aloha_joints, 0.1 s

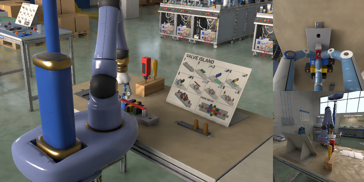R joints -38 22 -2 125 1 33 65, 360 214 75, 1 0 -100, 86 -50 1, 15, tips 0 -16 132, 13 7 132, -13 8 133. Torso joints 577. Base. Camera -710 -935 716, 67 65 -36, 70 -71 0
[-0.656, 0.377, -0.038, 2.181, 0.017, 0.577, 1.136, 0.10, 0.000, -0.016, 0.132, 0.013, 0.007, 0.132, -0.013, 0.008, 0.133, 0.577, 0.000, 0.000, 0.000]

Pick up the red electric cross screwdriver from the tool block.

[-0.657, 0.334, -0.040, 2.170, 0.014, 0.632, 1.137, 0.10, 0.000, -0.015, 0.132, 0.014, 0.007, 0.132, -0.013, 0.008, 0.133, 0.577, 0.000, 0.000, 0.000]
